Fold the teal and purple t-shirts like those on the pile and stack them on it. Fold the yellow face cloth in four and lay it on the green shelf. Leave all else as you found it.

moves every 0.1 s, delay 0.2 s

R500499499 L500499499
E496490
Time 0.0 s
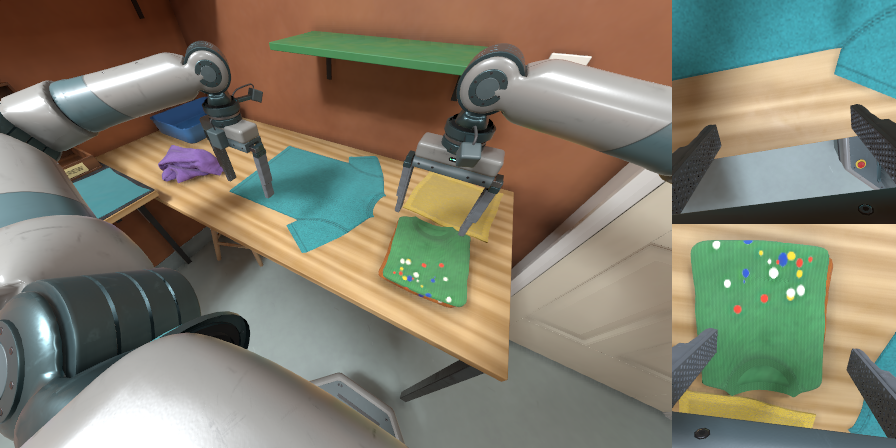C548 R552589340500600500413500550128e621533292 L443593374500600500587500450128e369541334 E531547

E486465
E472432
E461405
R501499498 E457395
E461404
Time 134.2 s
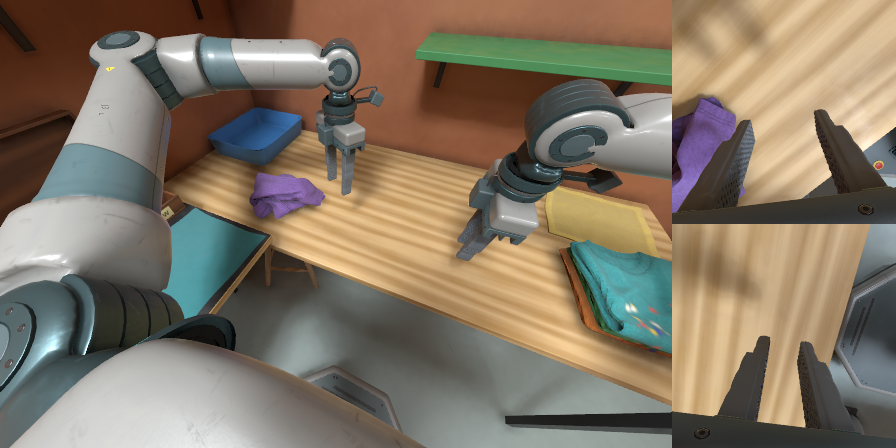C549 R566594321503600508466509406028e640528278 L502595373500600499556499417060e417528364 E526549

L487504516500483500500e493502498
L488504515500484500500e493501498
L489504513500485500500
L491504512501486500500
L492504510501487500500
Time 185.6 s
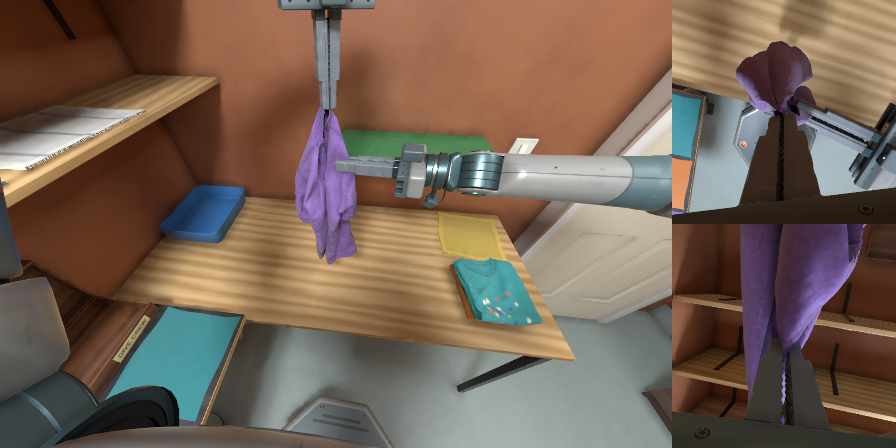C546 R501562362404509527473500404004e639541303 L497535364500600500596500528002e424475320 E509546

R499496498498499492500 L491500501500512500500
R500496498498499491500 L491500501500513500500
R500496498498499490500 L491500501500514500500
R501494498497499490500 L491501501500515500500
R501494498497499489500 L491501500500515500500e494507505
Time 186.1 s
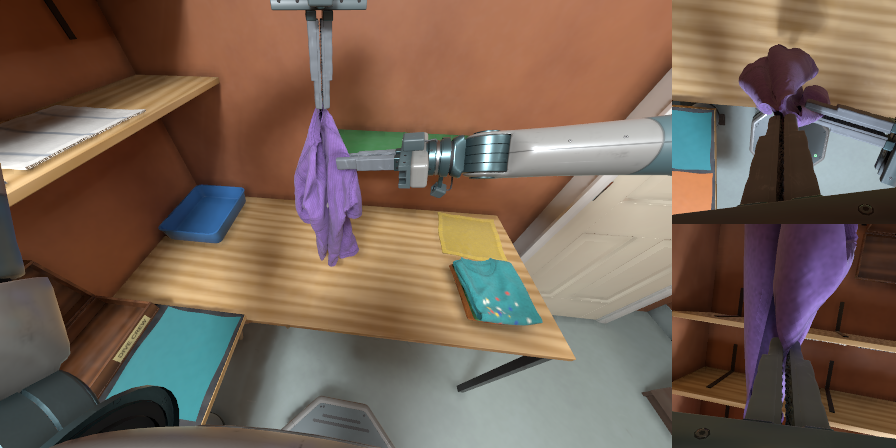C546 R501561361406521525474500403004e635523302 L494535365500600500599500511002e421477321 E509546

R501493498497499489500 L490502500500516499500e493507505
R502493498497498488500 L489502500500515498500
R501493498497498488500 L489502501500515497500
R501492499498498488500 L489503501500515496500
R501492499498499488500 L489505501500515495500
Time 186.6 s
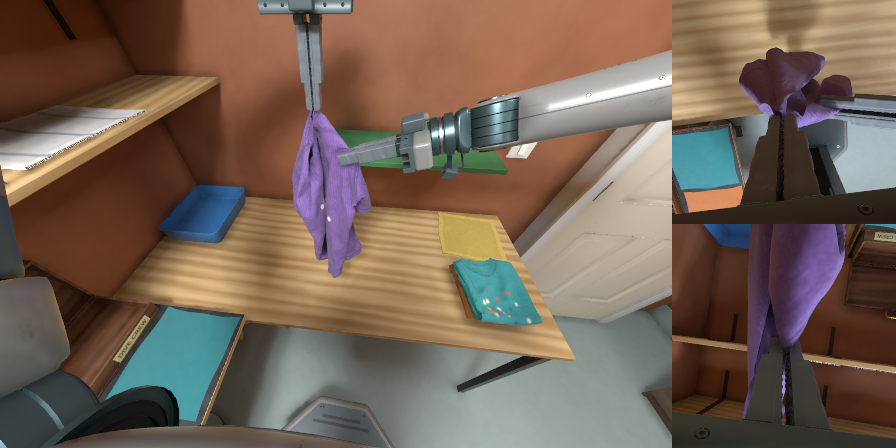C546 R502559361410537522477500403004e625499299 L490536366501600500599499488002e417480323 E509546

R502491498498499489500 L490507501500515494500
R502491498497498489500e464464489 L491507500501514494500
R501491497497498489500e467470491 L491507500501514494500
R502491498498498489500e468474492 L491508500501513495500
R502491498498499490500e471478492 L491507500500512495500
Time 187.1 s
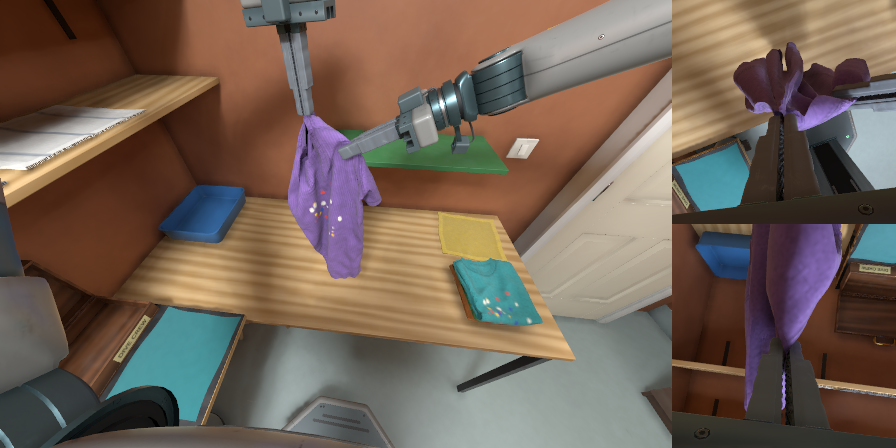C546 R504555361417553518479500402004e610479293 L486539367509600499594491466002e408486324 E509546

R502492498498499491500e473482493 L492508500500512495500
R502492498498499492500e477485495 L493507500500511496500
R502493498499499493500e481488496 L494506500501509496500
R502495498499499495500e487493499 L497504499
Re493498501 L499502498500503499500
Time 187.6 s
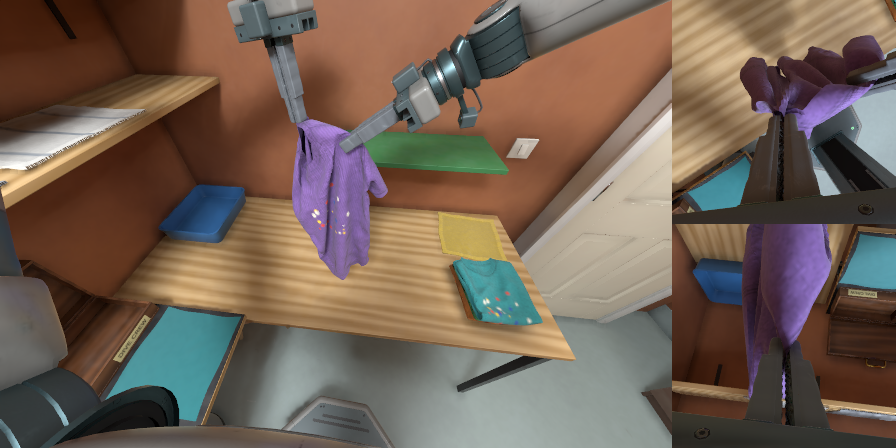C546 R504552361425565515481500402004e598469288 L482543367516599498585485450002e401492325 E509546

L501500498500501500500
hold
hold
hold
hold
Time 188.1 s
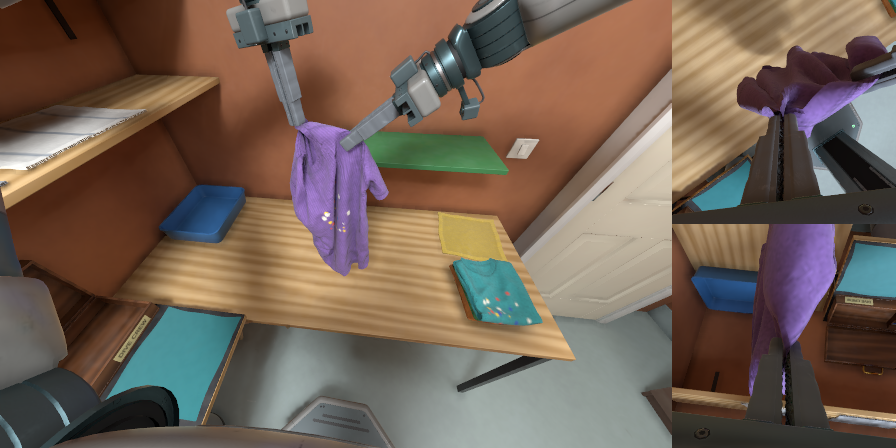C546 R505551361427567514481500402004e595467287 L482544367518598497583484447002e399494326 E509546

hold
L501498498
hold
L502499499
hold
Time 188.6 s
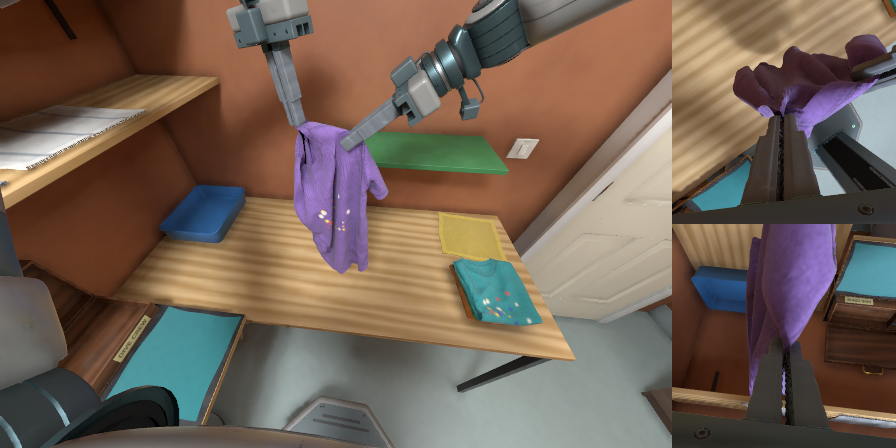C546 R505551361427567514481500402004e595467287 L482544367518598497583484447002e399494325 E509546

hold
hold
hold
hold
hold
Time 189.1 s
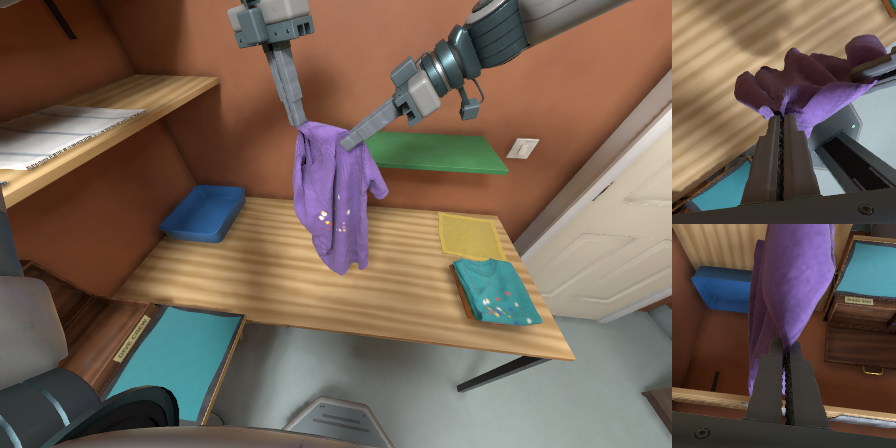C546 R505551361427567514481500402004e595467287 L482544368517598497583484447002e399494326 E509546

L500499498500500500540
L500499498500500500540
L501499498500500500540
L501499498500500500512
hold
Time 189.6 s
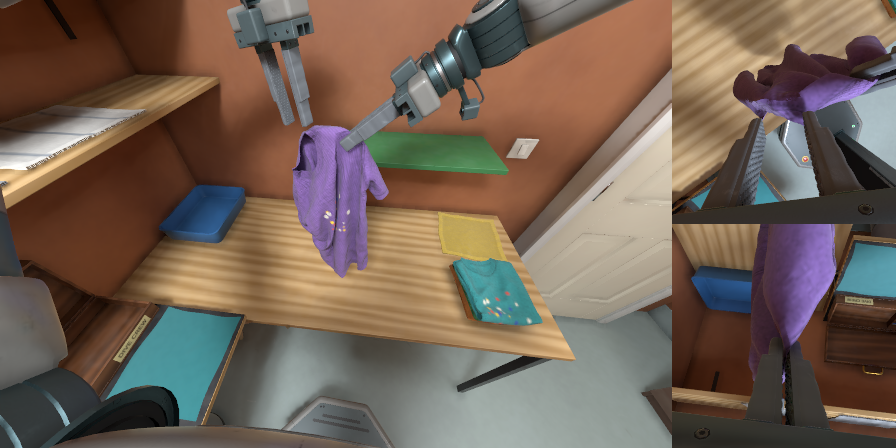C546 R505551361427567514481500402004e595467287 L482544368518598497583484447047e399494326 E509546

hold
hold
hold
hold
hold
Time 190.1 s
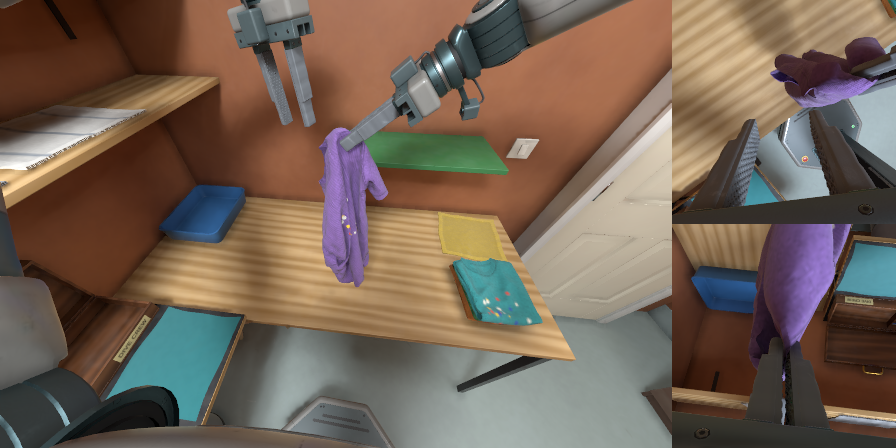C546 R505551361427567514481500402004e595467287 L482544367518598497583484447050e399494326 E509546

hold
hold
hold
hold
hold
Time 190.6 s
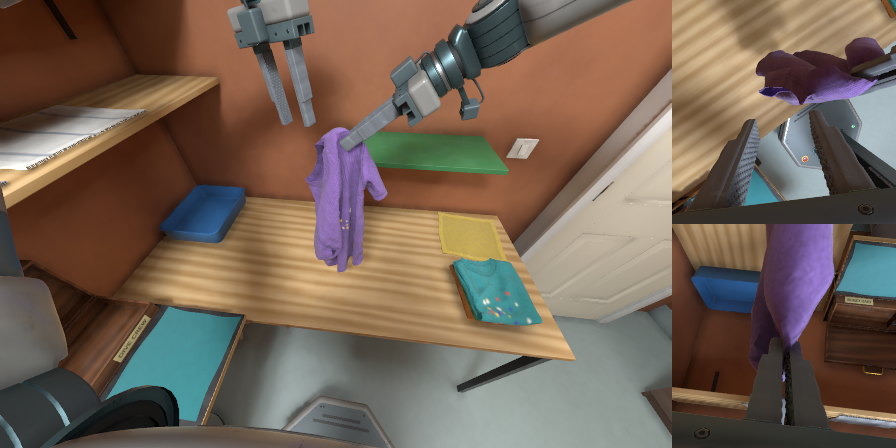C546 R505551361427567514481500402004e595467287 L482544367518598497583484447050e399494326 E509546

hold
hold
hold
hold
hold
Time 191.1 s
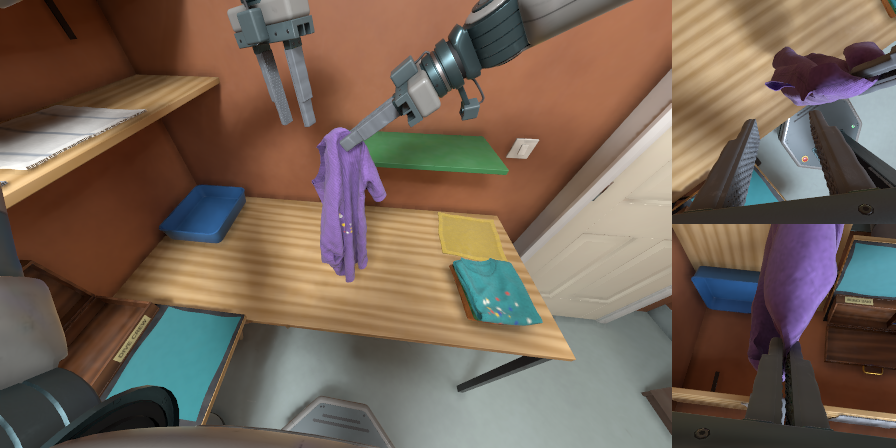C546 R505551361427567514481500402004e595467287 L482544367518598497583484447050e399494326 E509546

hold
hold
hold
hold
hold
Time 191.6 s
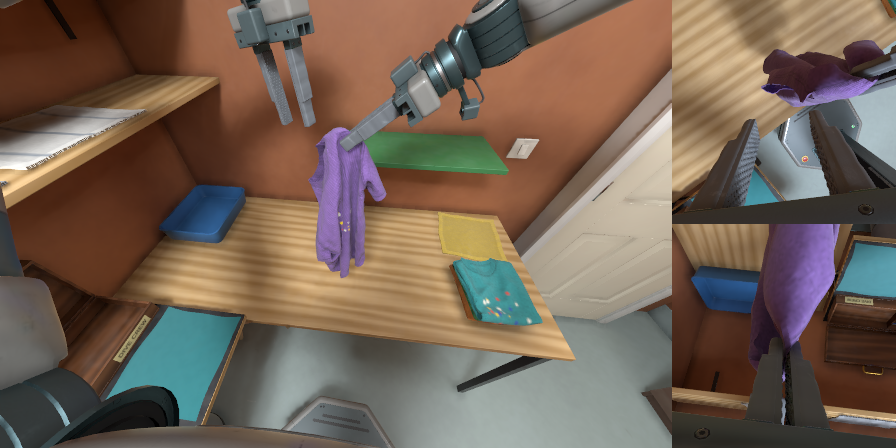C546 R505551361427567514481500402004e595467287 L482544367518598497583484447050e399494326 E509546

hold
hold
hold
hold
hold
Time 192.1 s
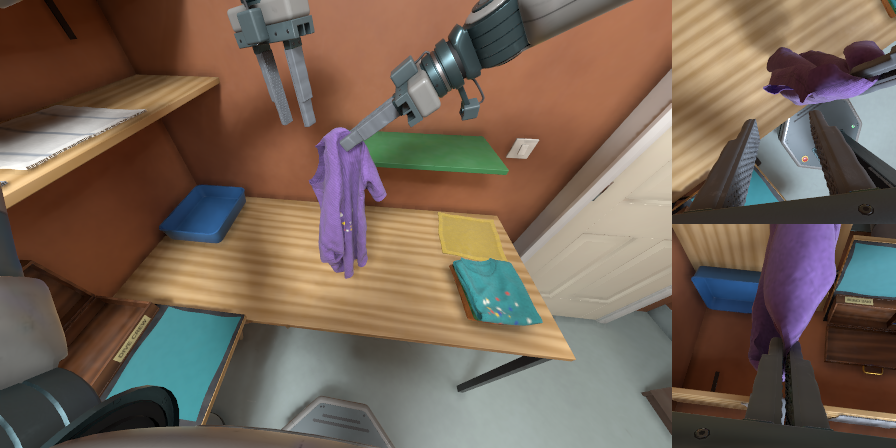C546 R505551361427567514481500402004e595467287 L482544367518598497583484447050e399494326 E509546

hold
hold
hold
hold
hold
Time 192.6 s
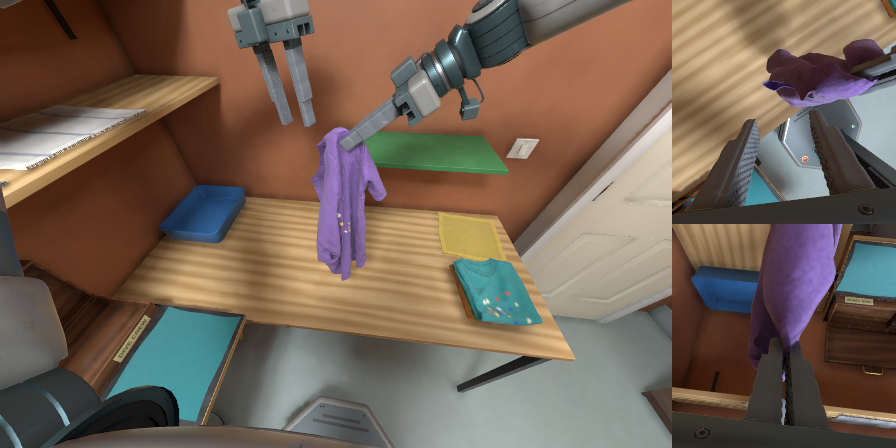C546 R505551361427567514481500402004e595467287 L482544367518598497583484447050e399494326 E509546

hold
hold
hold
hold
hold
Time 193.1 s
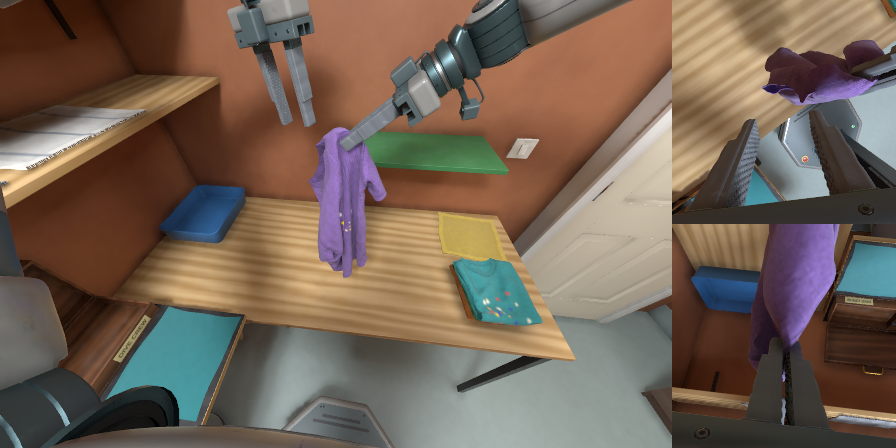C546 R505551361427567514481500402004e595467287 L482544367518598497583484447050e399494326 E509546

hold
hold
hold
hold
hold
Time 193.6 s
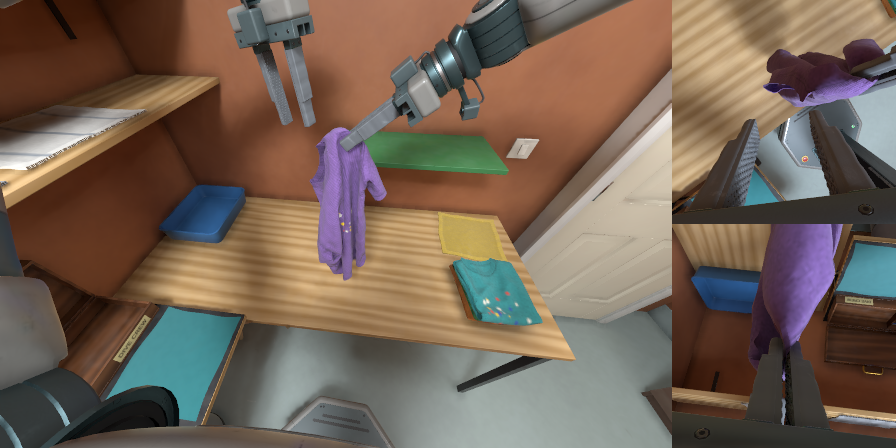C546 R505551361427567514481500402004e595467287 L482544367518598497583484447050e399494326 E509546

hold
hold
hold
hold
hold
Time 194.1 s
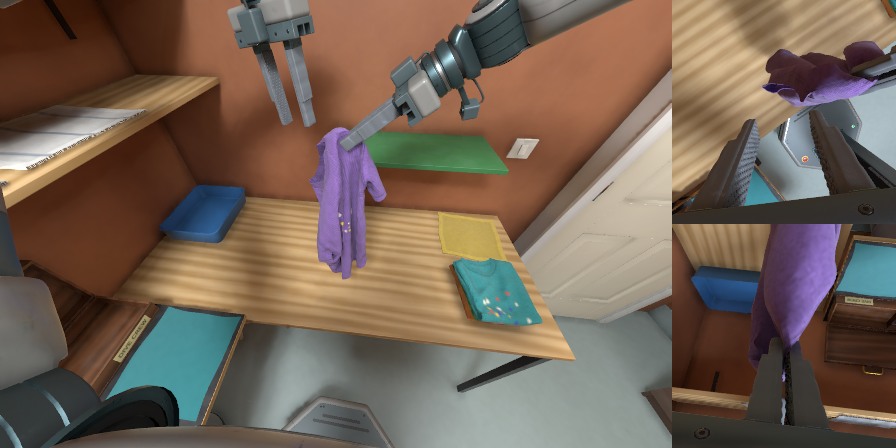C546 R505551361427567514481500402004e595467287 L482544367518598497583484447050e399494326 E509546

B500496500
B500486501
B500472502
B500459502
B500448501
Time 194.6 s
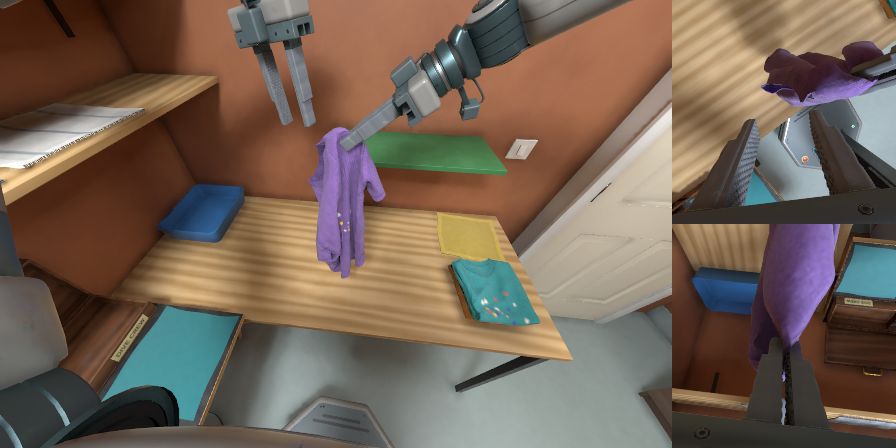C546 R505551361428568514481500402004e596467287 L482544367518598497583483447050e400494326 E509546

B500441502
B500439502
B500441503
B500448502
B500458502
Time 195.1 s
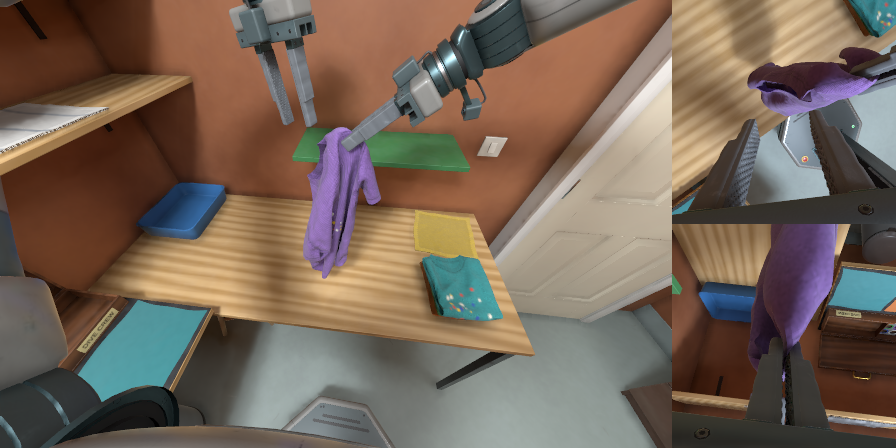C546 R505551361427567514481500402004e591467287 L482543367517598497583484447050e395494327 E509546

B500470501
B500484501
hold
hold
hold
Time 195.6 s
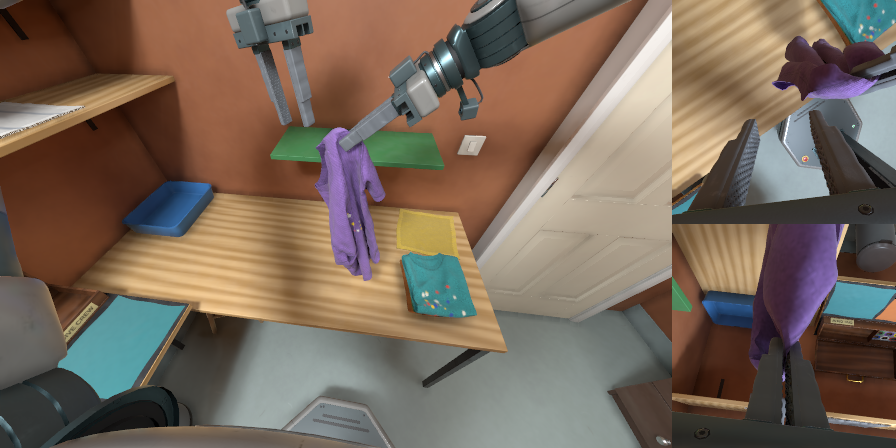C546 R504551361427567514481500402004e592467288 L481544368517599497583484447050e396494326 E509546

hold
hold
hold
R503498498
hold
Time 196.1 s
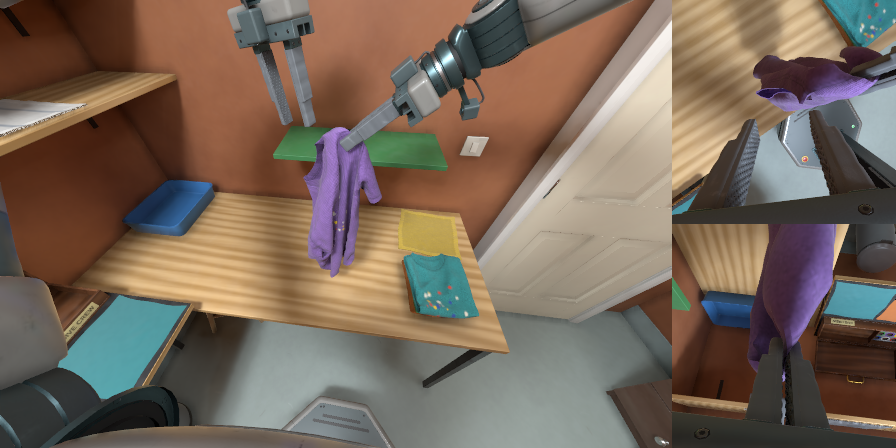C546 R505551361427567514481500402004e595467287 L482544367518598497583484447050e399494326 E509546

hold
hold
hold
hold
hold
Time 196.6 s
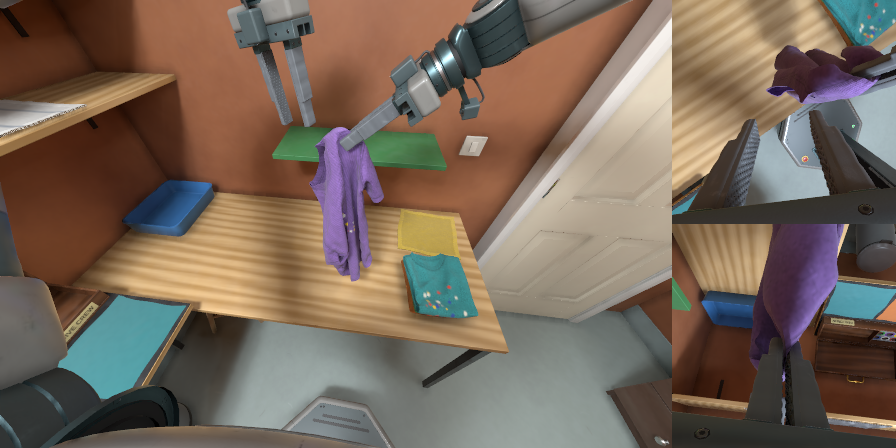C546 R505551361427567514481500402004e595466287 L482544367518598497583484447050e399494326 E509546

hold
hold
hold
hold
hold
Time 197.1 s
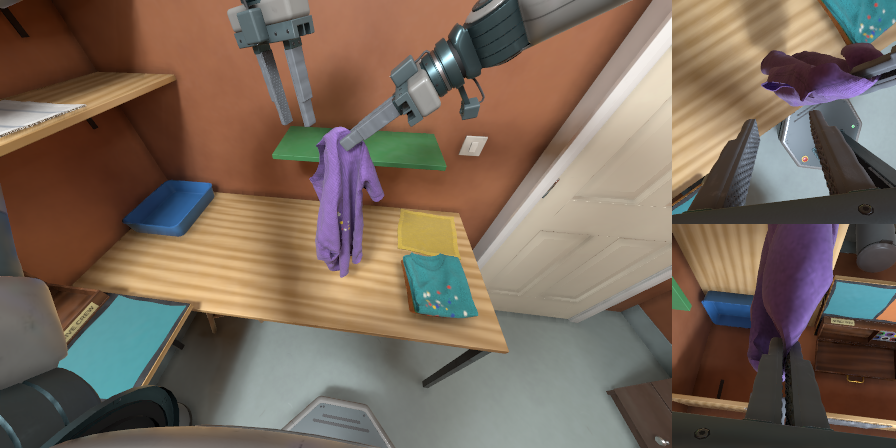C546 R505551361427567514481500402004e595466287 L482544367518598497583484447050e399494326 E509546

hold
hold
hold
hold
hold
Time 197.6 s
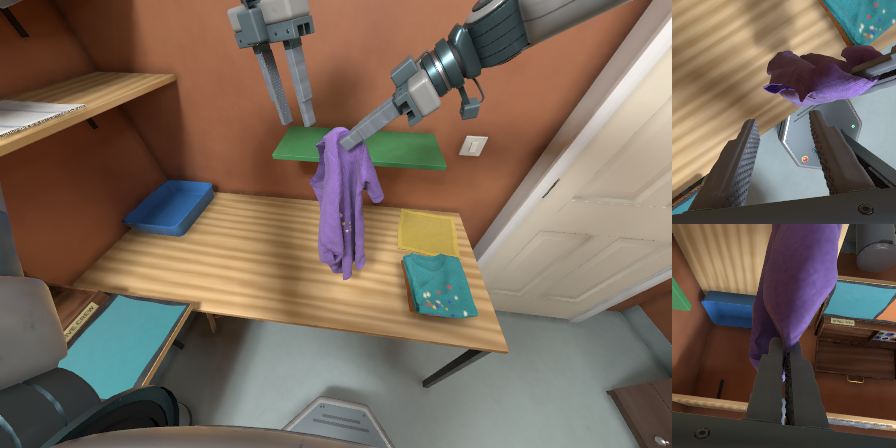C546 R505551361427567514481500402004e595466287 L482544367518598497583484447050e399494326 E509546

hold
hold
hold
hold
hold
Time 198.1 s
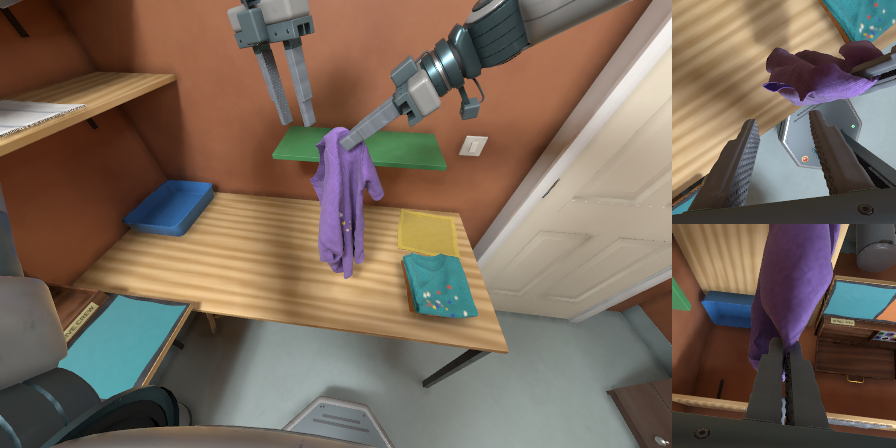C546 R505551361427567514481500402004e595466287 L482544367518598497583484447050e399494326 E509546

hold
hold
hold
hold
hold
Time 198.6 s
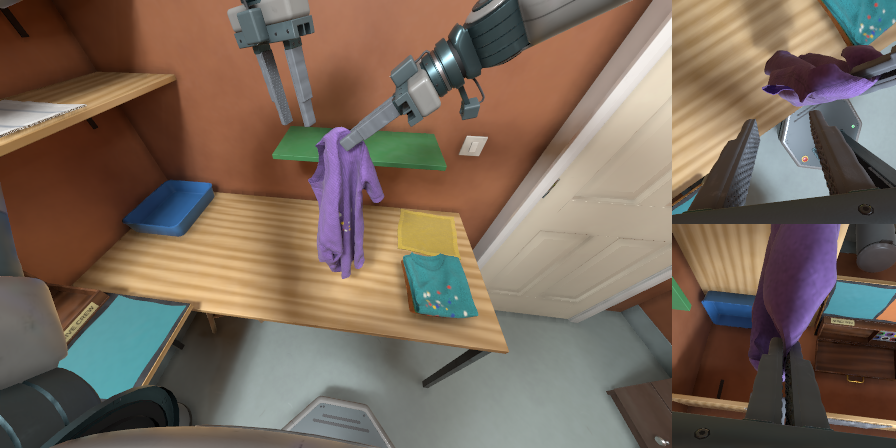C546 R505551361427567514481500402004e595466287 L482544367518598497583484447050e399494326 E509546

hold
hold
hold
hold
hold
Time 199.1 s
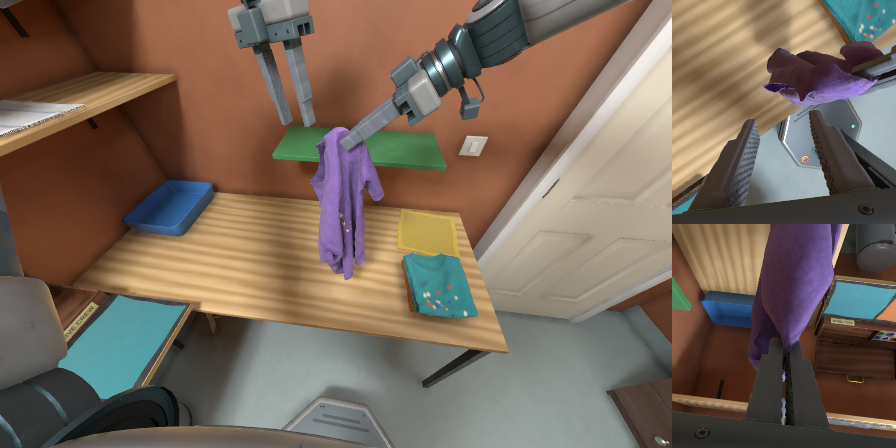C546 R505551361427567514481500402004e595466287 L482544367518598497583484447050e399494326 E509546

hold
hold
hold
hold
hold
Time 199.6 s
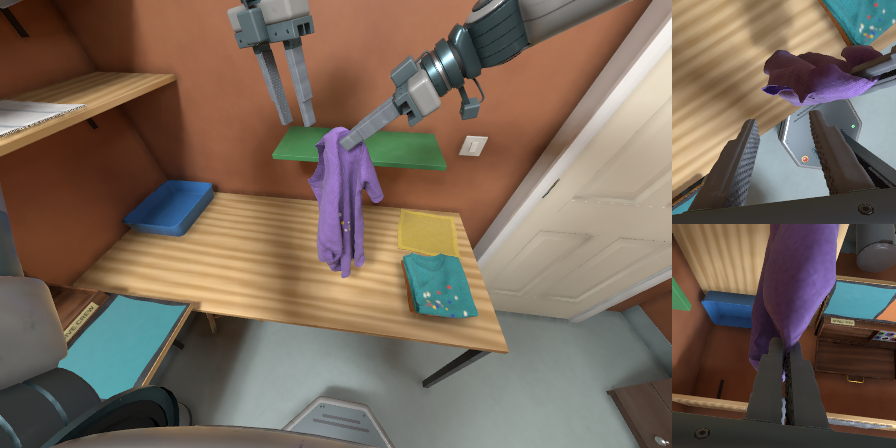C546 R505551361427567514481500402004e595466287 L482544367518598497583484447050e399494326 E509546

hold
hold
hold
hold
hold
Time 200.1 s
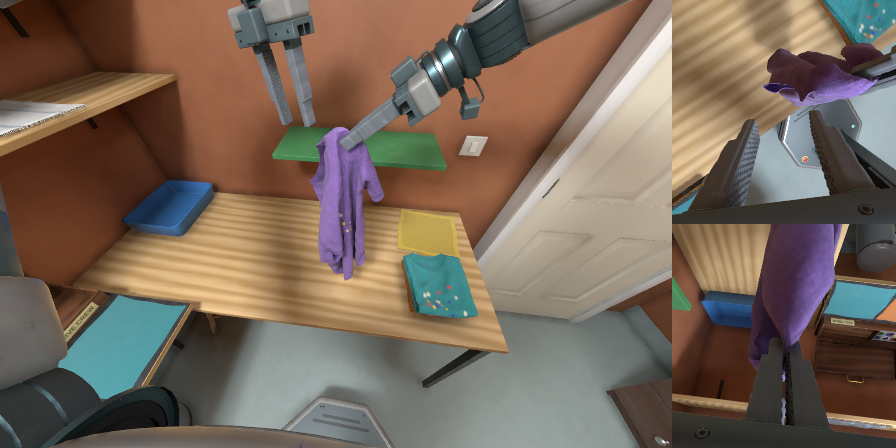C546 R505551361427567514481500402004e595466287 L482544367518598497583484447050e399494326 E509546

hold
hold
hold
R502497498 L499496499501503499510
R504496498500500499500e502502501 L497492499502506497500
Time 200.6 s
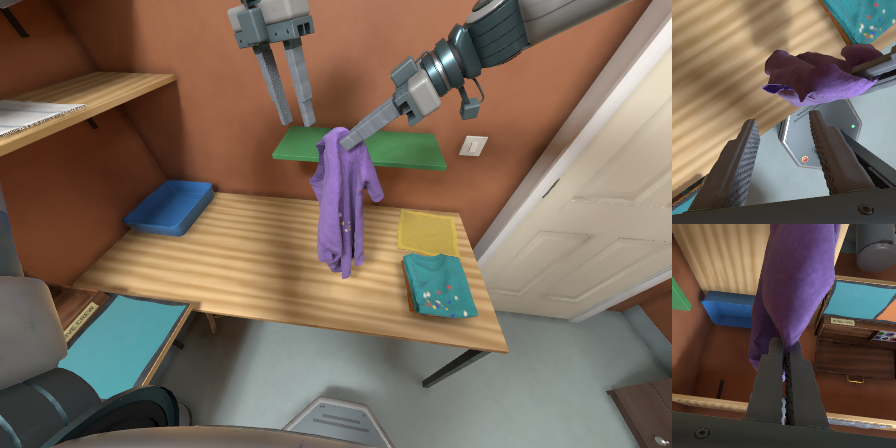C546 R505551361427567514481500402004e595466287 L482544367518598497583484447050e399494326 E509546

R505494498e503502501 L496489499503508496500
R505494498500500498500e503502501 L495489498503509495500
R505493498499500498500e503501501 L495490498503510495500
R506493498499500498500e503501500 L494491499503511494500
R507493498499500498500e503501500 L493492499503512494500
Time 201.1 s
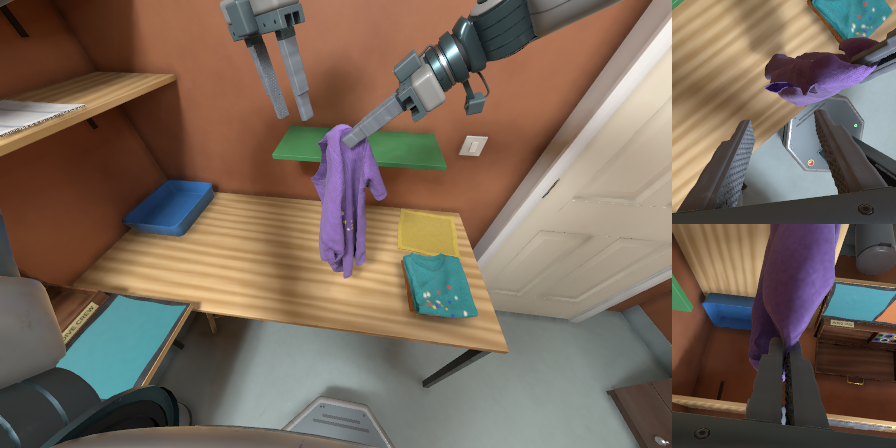C546 R506550361428568514481500402004e596466286 L480540368522598499576482438060e396495325 E509546

R507494498500500498500e503501499 L493493499503512494500
R507493497500499498500e502501499 L492495499503512494500
R507493497500499498500e502501500 L491496499504513493500
R507492497500499498500e503501500 L490498499505512492500
R507492498499500498500e504502501 L488500498507511491500
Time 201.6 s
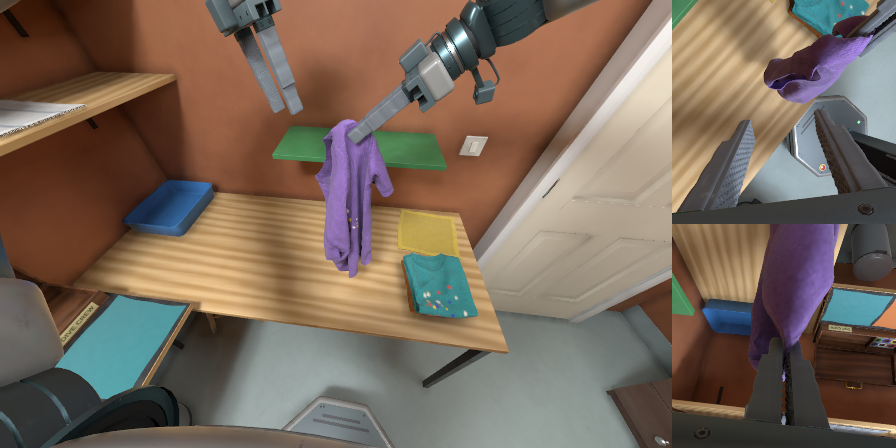C546 R509547360430571513482500402004e597466285 L477538368531595498562479425060e390499324 E509546

R506492497499500498500e504503501 L486504497508509490500
R507493497500499498500e504503501 L484507496508509489500
R507492497500499498500e505503501 L482510496509509489500
R507492497500499498500e505503502 L481514496509509488500
R507492498500499498500e505503502 L481517495509509488500
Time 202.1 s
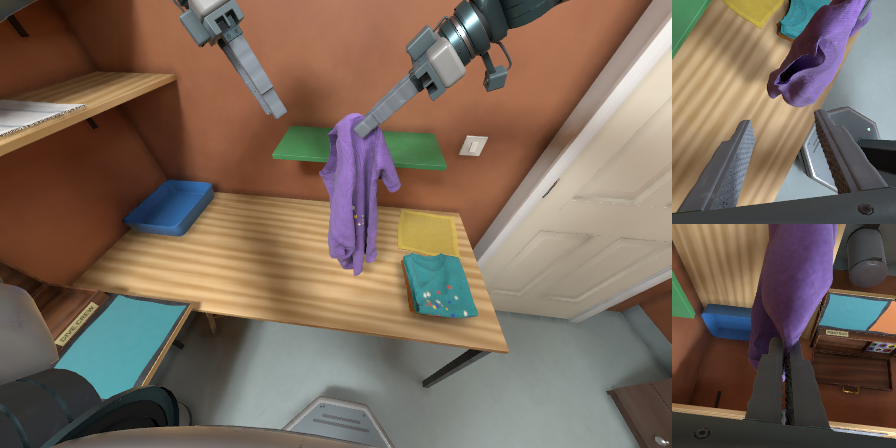C546 R512544360433573512483500402004e599466283 L471539367544590502546480414060e378508320 E509546

R508493498500499498500e505504503 L481520494509509488500
R507493498499499498500e505504503 L483521493509509488500
R507493497499499498500e504504503 L485522493509509488500
R507494497500499498500e504504503 L489523493509509488500
R507494498500499498500e504504503 L492523493509509488500
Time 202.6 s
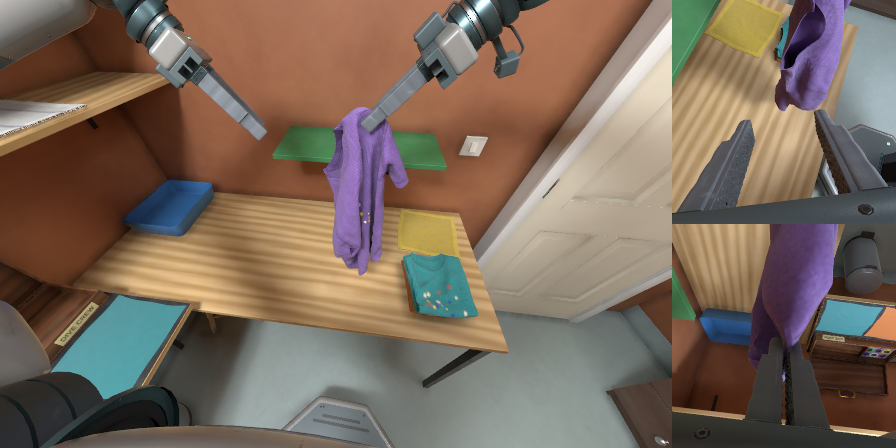C546 R514541360435575510484500401004e602467283 L463548366560579507530486406060e363523310 E509546

R506494498e504504503 L496523493507506489500
R505495498500499499500e504504504 L499524493505503489500
R505495498500500499500e505505504 L501525493504501490500
R505495497500500498500e505505504 L501527493504501490500
R505495497e504505503 L501528493504500491500
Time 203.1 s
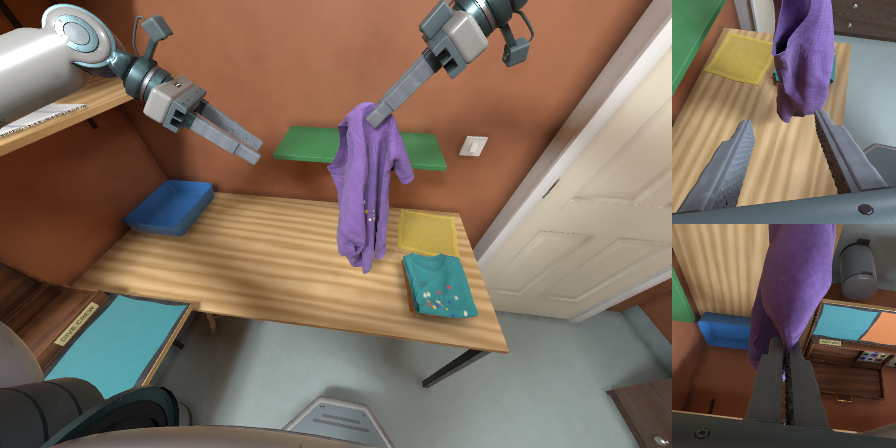C546 R517539360437577510485500401004e605468283 L460560363575566510519493402060e351538299 E509546

R505496497e504505504 L501529493503500491500
R504496498500500499500e504505504 L502530493503500491500
R504496498e504505505 L503531494503500491500
R504496498500500499500e503505505 L504532494503500491500
R504497498499500499500e503505505 L505532494503500491500
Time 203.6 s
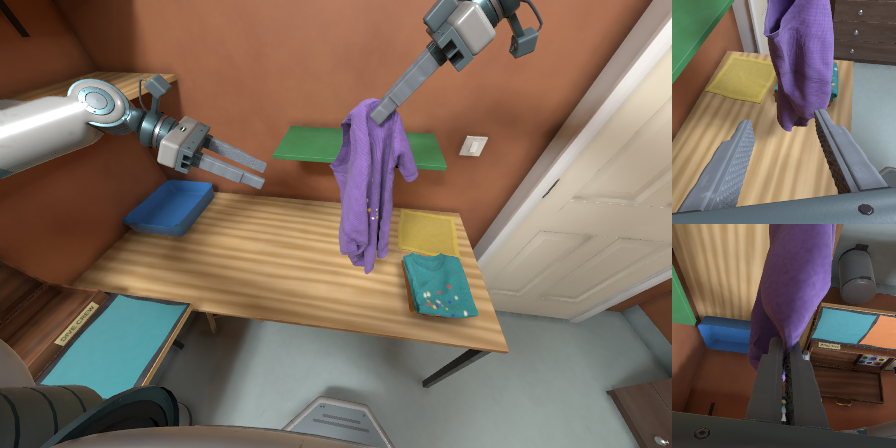C546 R518538359439578510485500401004e607469283 L460572361583555512518495402060e347545292 E509546

R503497498e503505506 L506532494503500492500
R503497498500500499500e503505506 L506531494503500492500
R503497498500500498500e504506505 L507531494503500492500
R503497498e504506505 L507531494503500493500
Re504506506 L508530494503500493500
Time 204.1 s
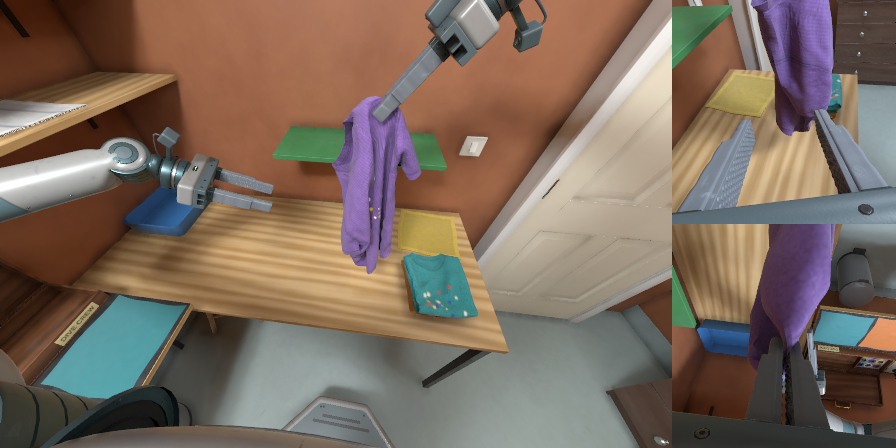C546 R519537359440579509485500401004e609470284 L462586359589543514517497402060e344551287 E509546

R503498498 L509528494503500494500
R502498498500499499500e503506506 L509527495502500494500
Re503507506 L509524495502500495500
L506516496
hold
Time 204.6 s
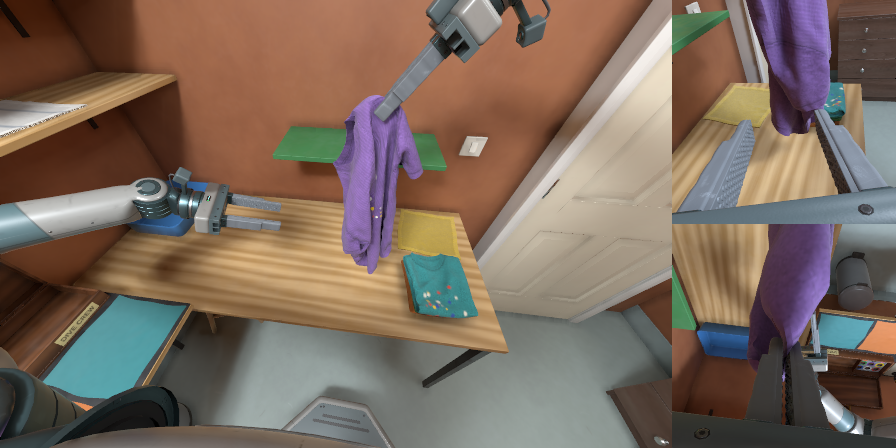C546 R520536359441581509485500401004e610472285 L465599357593533516517500401060e345557287 E509546

hold
L501499498
hold
L501499499
hold
R503499499 L502499500
